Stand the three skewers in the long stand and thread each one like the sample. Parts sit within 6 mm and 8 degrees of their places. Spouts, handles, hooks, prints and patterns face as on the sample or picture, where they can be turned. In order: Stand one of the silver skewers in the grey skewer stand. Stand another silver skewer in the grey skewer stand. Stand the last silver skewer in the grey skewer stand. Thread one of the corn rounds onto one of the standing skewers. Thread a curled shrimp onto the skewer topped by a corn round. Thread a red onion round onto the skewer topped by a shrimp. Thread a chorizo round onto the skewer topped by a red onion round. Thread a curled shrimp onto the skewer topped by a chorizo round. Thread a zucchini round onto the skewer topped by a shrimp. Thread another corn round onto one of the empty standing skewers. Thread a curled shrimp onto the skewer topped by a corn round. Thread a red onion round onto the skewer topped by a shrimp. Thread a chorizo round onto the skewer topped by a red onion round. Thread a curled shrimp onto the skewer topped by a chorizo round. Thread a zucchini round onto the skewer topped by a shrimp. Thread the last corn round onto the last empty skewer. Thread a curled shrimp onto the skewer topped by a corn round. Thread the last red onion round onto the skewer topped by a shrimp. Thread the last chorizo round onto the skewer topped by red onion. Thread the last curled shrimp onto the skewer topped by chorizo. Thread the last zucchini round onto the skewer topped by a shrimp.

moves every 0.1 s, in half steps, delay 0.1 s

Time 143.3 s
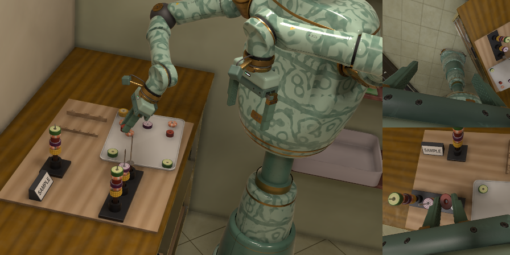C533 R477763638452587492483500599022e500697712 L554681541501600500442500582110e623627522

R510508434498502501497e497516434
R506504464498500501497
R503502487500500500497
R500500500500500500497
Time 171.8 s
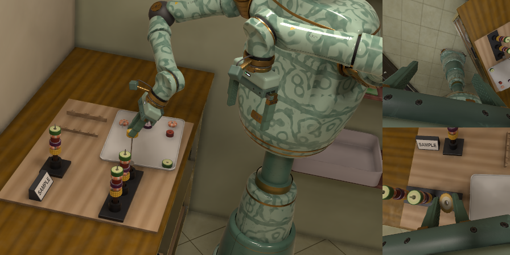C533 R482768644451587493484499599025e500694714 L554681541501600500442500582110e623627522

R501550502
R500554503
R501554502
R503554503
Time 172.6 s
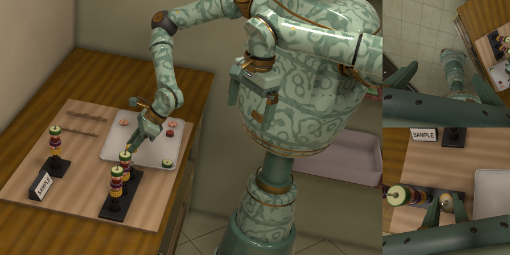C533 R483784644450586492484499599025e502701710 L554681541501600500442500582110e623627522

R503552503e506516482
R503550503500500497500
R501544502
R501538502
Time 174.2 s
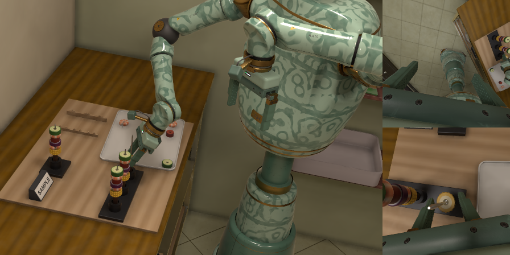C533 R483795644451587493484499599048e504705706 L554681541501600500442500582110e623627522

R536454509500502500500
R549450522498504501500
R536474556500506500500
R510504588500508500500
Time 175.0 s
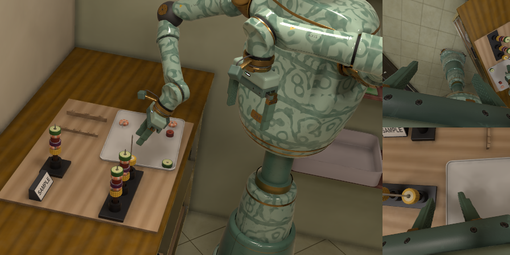C533 R488789669451587497492499600048e507697725 L553681541501600500442500582110e623627522

R472518607500508500500
R470518605500510500500
R469516607500510500500
R469516607500508500500
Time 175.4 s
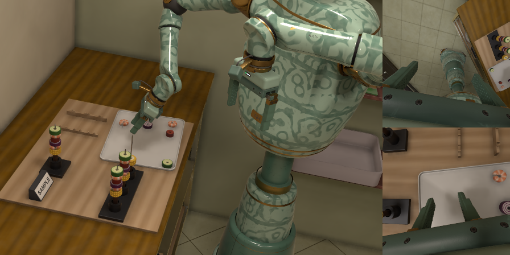C533 R482792692450587500499500600048e510690736 L554681541501600500442500582110e623627522

R472516607502508499500
R472516604501510502500
R472524601501510502500
R476532593500508500500
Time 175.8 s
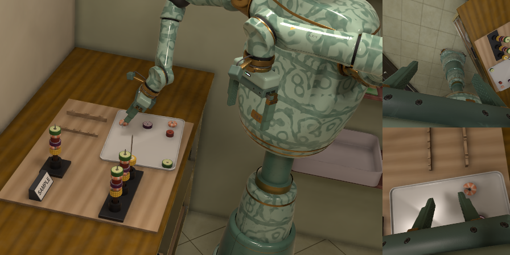C533 R475796714450587503506499600048e514684742 L554681541501600500442500582110e623627522

R482532569500506500500e499510496
R492528540500506500500
R496516517
hold
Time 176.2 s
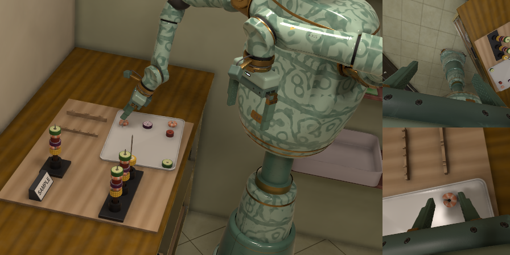C533 R472802727450587505510500599048e514686742 L554681541501600500442500582110e623627522

hold
hold
R501508502
R500518500
R502530499
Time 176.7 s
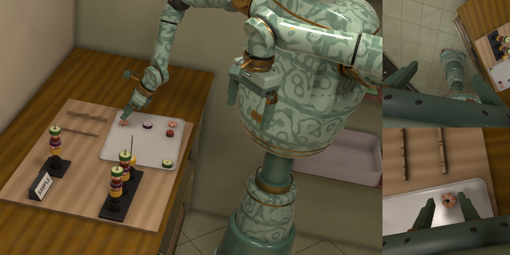C533 R472803727450587506510500599048e514688741 L554681541501600500442500582110e623627522

R502538499
R503532500
R501520502502500499495
R500510500
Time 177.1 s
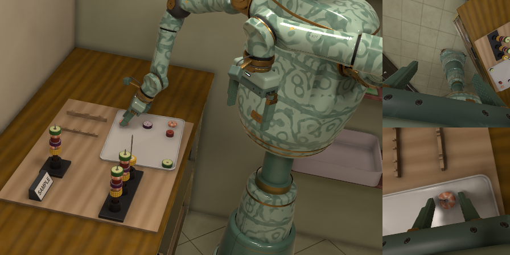C533 R472810727450587506510500599048e514694738 L554681541501600500442500582110e623627522

hold
hold
R500500500
R500500500500500500495
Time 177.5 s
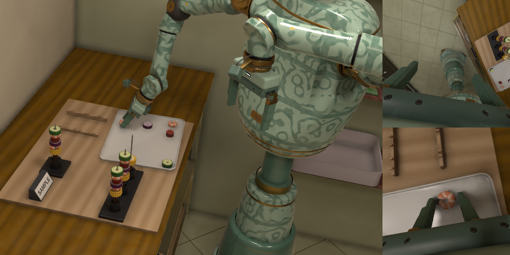C533 R472812727451587506510499599043e514695737 L554681541501600500442500582110e623627522

hold
R501498502500500500495
hold
R500500500500500500495
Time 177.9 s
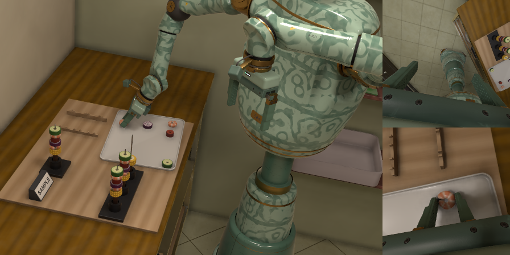C533 R472812727451587506510499599035e514695737 L554681541501600500442500582110e623627522

hold
R500500500500500500495
R500496500
R500480500500500500505
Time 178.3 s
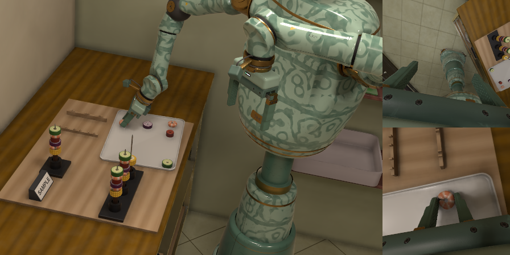C533 R472812727451587506510499599033e514695737 L554681541501600500442500582110e623627522

R502462496
R505444475498498501500
R507434450498496501500
R510434424500494500500
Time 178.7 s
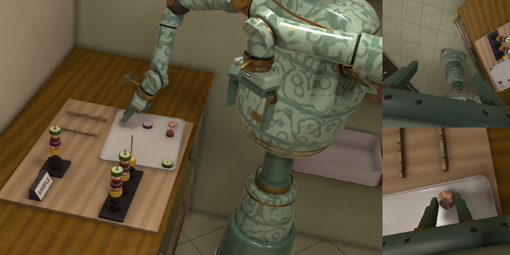C533 R473805725451587506510499600032e514689740 L554681541501600500442500582110e623627522

R511440410500492500500
R513444403500490500500
R513444403500490500500
R513444403500490500500
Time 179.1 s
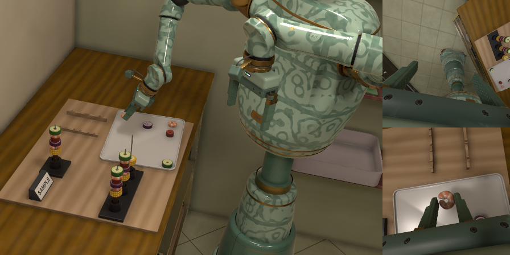C533 R475792708451587503505499600032e513683742 L554681541501600500442500582110e623627522

R513446403500490500500
R512446402500492500500
R513446403500492500500
R513446403500492500500
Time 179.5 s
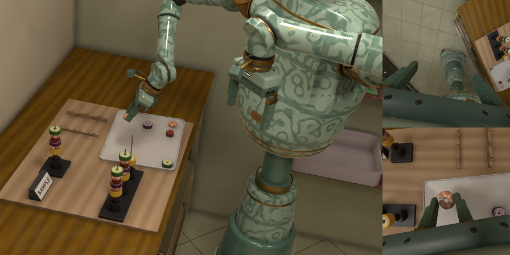C533 R478780687451587500498499600032e510683739 L554681541501600500442500582110e623627522

R513444403498490501500e473508458
R513444403498490501500
R513448403500492500500
R513464400500492500500
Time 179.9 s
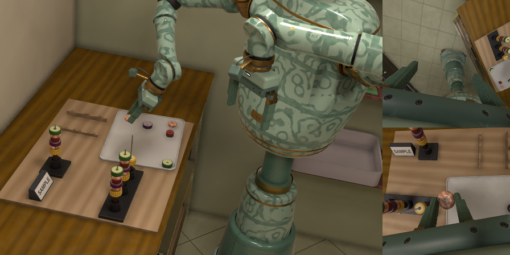C533 R481769667450587496491499600032e504685730 L554681541501600500442500582110e623627522

R513482403500492500500
R511498423500494500500
R509508448500494500500
R504508476
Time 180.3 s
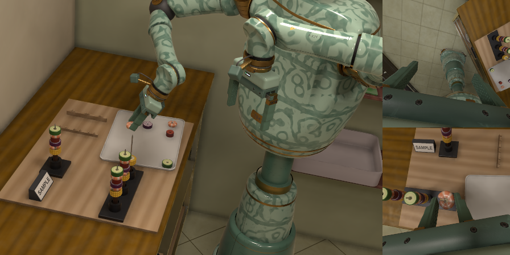C533 R483764647451587494486499599032e499691716 L554681541501600500442500582110e623627522

R502502493
hold
hold
R501510502
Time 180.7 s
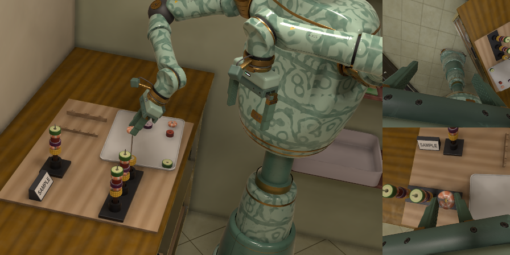C533 R484765644451587493484499599032e499692714 L554681541501600500442500582110e623627522

R500520503
R501526504
R503532503
R503548500
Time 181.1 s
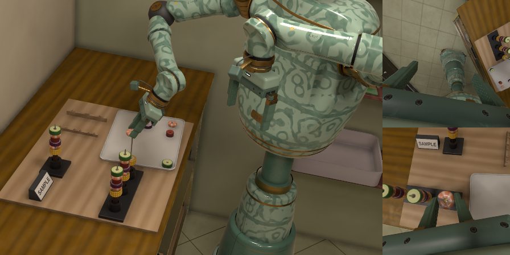C533 R483769644451587493484499599032e499693713 L554681541501600500442500582110e623627522

R502566499499500498505
R501578502
R501578502
R503568503500500500505
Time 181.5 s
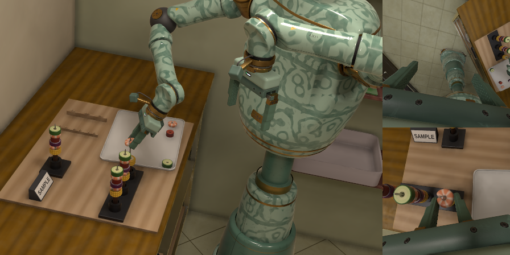C533 R483781644451587493484499599031e501699710 L554681541501600500442500582110e623627522

R503552503
R501530502
R501512502
R501504502
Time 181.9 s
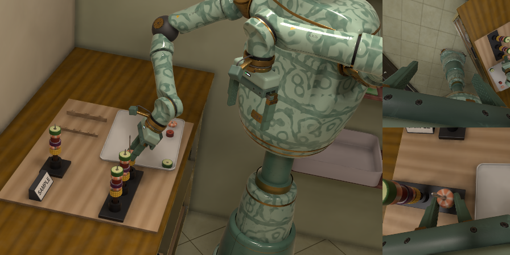C533 R483791644451587493484499599031e503704707 L554681541501600500442500582110e623627522

hold
hold
R503502503
R505502503
hold
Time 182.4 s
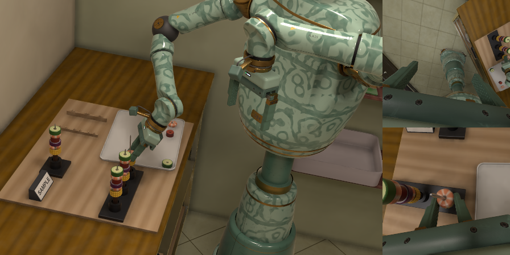C533 R484791644451587493484499599031e503704708 L554681541501600500442500582110e623627522

R503502503502500499517
hold
hold
hold
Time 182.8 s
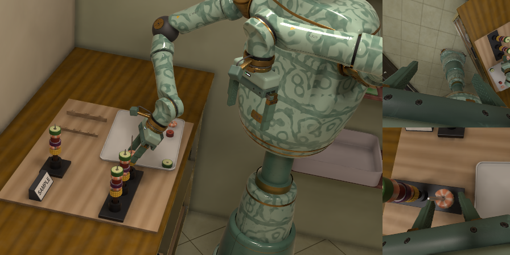C533 R484792645451587493484499599048e504704708 L554681541501600500442500582110e623627522

R503496500
R508484501e494490502
R517470504
R528456518
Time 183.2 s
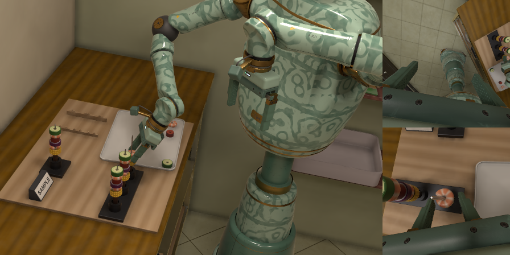C533 R485790645451587493484499599048e503703708 L554681541501600500442500582110e623627522

R534452537
R527474566
R513504591500498500500
R505520603500496500500
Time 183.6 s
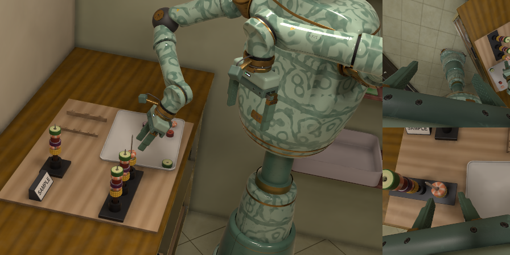C533 R491782652451587493484499599048e503699717 L554681541501600500442500582110e623627522

R505522606500496500500
R506522604
R506522601500498500500
R506524604500496500500
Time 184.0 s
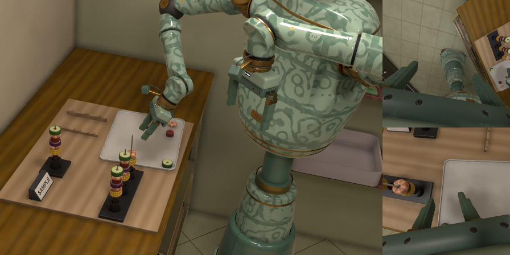C533 R492786674451587492482499598048e508692732 L554681541501600500442500582110e623627522

R506522604
R505522603500496500500
R505522603
R505522603500498500500
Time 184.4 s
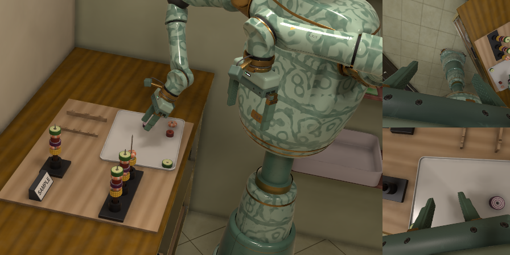C533 R493791696451587490479499598048e514685742 L554681541501600500442500582110e623627522

R506524601500498500500
R505530597500496500500
R505536587
R504534564500498500500
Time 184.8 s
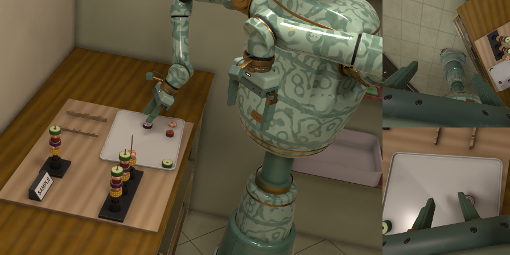C533 R494797717451587489477499597048e517681747 L554681541501600500442500582110e623627522

R505528537500498500500
R503516516
hold
hold
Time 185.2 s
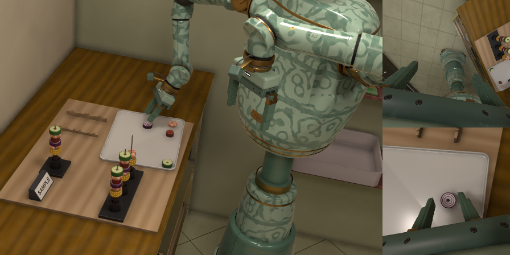C533 R495802727452587488476500597048e519684746 L554681541501600500442500582110e623627522

hold
hold
R500508500
R500518500
R500530500e493528482
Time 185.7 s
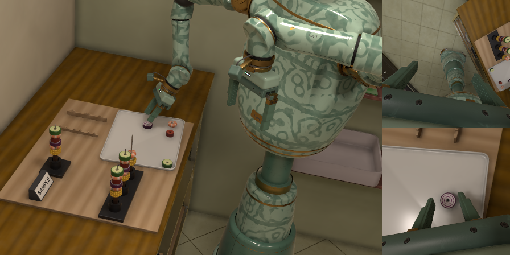C533 R495803727452587489476499597048e518685746 L554681541501600500442500582110e623627522

R498536501
R499532498
R501522502502500499493
R500510500
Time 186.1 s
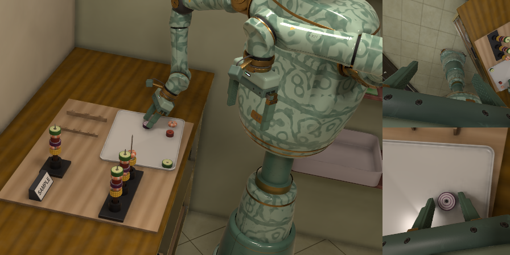C533 R494810727452587488476500597048e518691743 L554681541501600500442500582110e623627522

R500504500500500500493
R500500500500500500493
R501500502500500500493
hold
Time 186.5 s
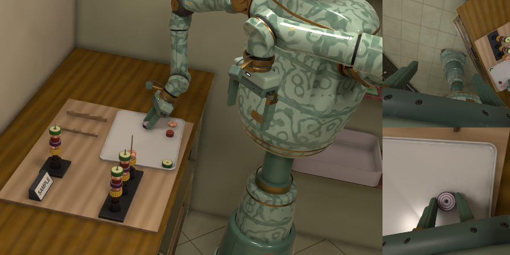C533 R494811727452587489476499597036e518693742 L554681541501600500442500582110e623627522

R500500500501500502493
hold
R500500500500500500493
hold
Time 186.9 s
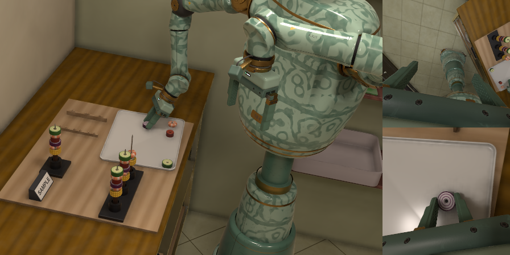C533 R494811727451587489476499597033e518693742 L554681541501600500442500582110e623627522

hold
R500482500
R499462496
R497442474
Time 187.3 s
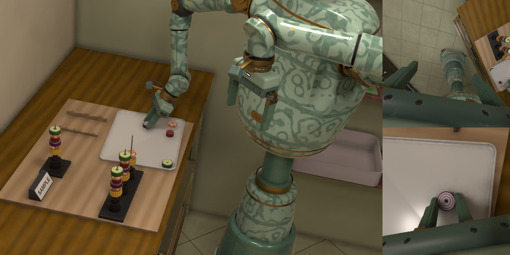C533 R494810727452587489476499597032e518692743 L554681541501600500442500582110e623627522

R493432448500502500500
R489434424
R487440409500502500500
R486444402500502500500
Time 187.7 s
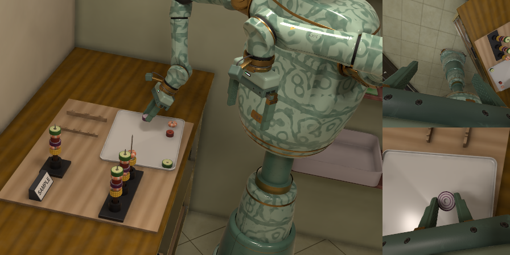C533 R493797718452587490477499597032e517682746 L554681541501600500442500582110e623627522

R488444404500502500500
R488444404498504501500
R488444404
R488446404500502500500
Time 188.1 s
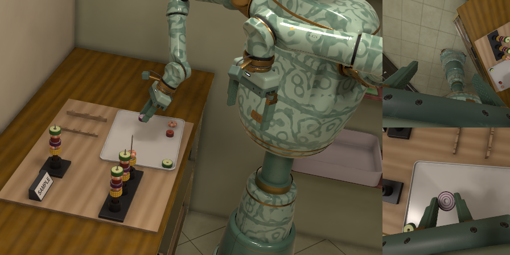C533 R490786697451587491479499598032e514680744 L554681541501600500442500582110e623627522

R488446404500502500500
R486446405500504500500
R486446405e466514453
R488446404500504500500
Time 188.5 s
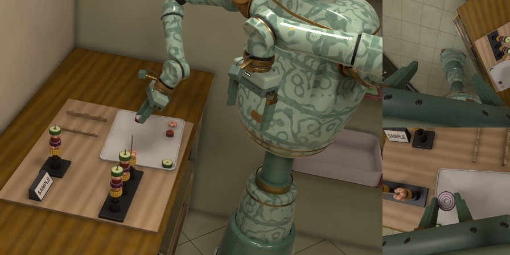C533 R488774677451587492481499598032e509683738 L554681541501600500442500582110e623627522

R488448404
R488464401500502500500
R488482404500504500500
R490498422
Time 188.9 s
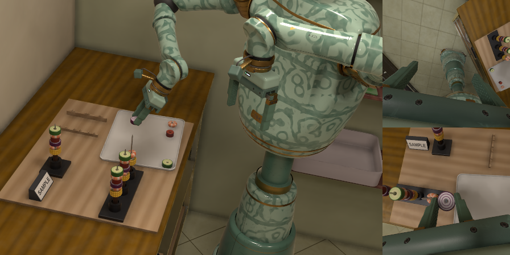C533 R485765656451587493483499599032e502687725 L554681541501600500442500582110e623627522

R493506448
R498506476
R501502494497500500500
R501500502
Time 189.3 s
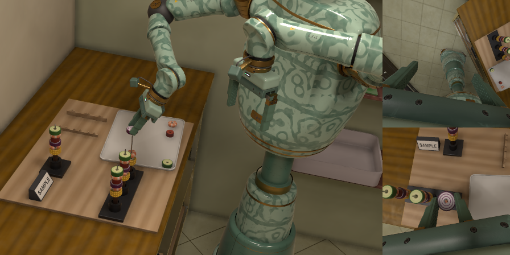C533 R483765644451587494484498599032e499692713 L554681541501600500442500582110e623627522

hold
R500500500
R500508500
R501518502
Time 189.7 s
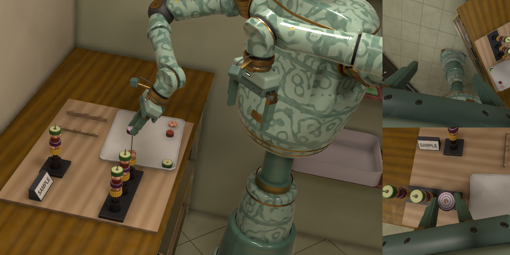C533 R483765644451587493484499599032e499692714 L554681541501600500442500582110e623627522

R503524503
R501528502
R500536500
R503546500
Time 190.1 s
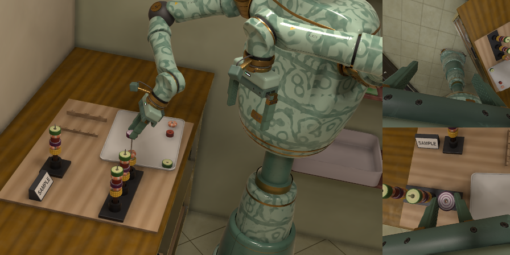C533 R483769644451587493484499599032e499694713 L554681541501600500442500582110e623627522

R503552503
R503554503
R501556502
R503554503e506520482
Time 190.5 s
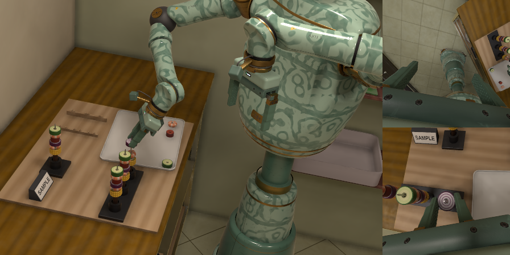C533 R483778644451587493484499599032e501698711 L554681541501600500442500582110e623627522

R503548503e504516483
R501540502
R501528502
R501518504502500499500
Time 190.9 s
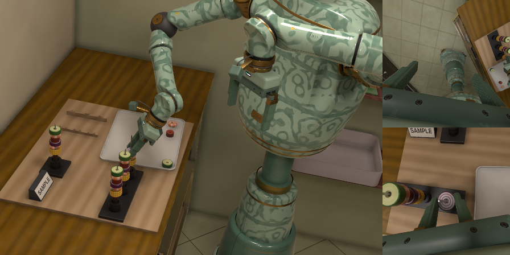C533 R483787644451587493484500599032e502701708 L554681541501600500442500582110e623627522

hold
hold
R501506504
R500502503500500497516
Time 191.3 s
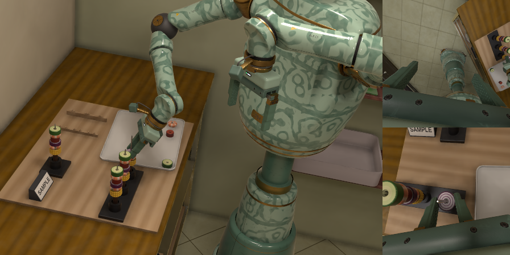C533 R483788644450586493484499599032e502702707 L554681541501600500442500582110e623627522

R500502503
hold
hold
R503496500
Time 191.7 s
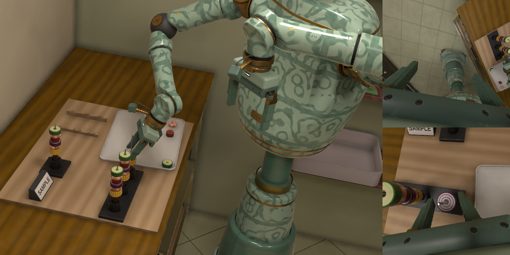C533 R483788644451587493484499599048e502702708 L554681541501600500442500582110e623627522

R510482502
R519468505
R534456522
R545456541
